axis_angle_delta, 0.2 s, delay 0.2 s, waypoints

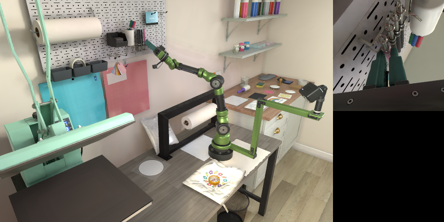R 261 -423 1516, 60 -44 67, 59 81 0, 10. Camera 1216 735 1721, -63 -66 -41, -71 70 -2

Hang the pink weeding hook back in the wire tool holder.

position: 0.0 0.0 0.0; rotation: 0.01 0.01 1.00 5.6; gripper: 0.0
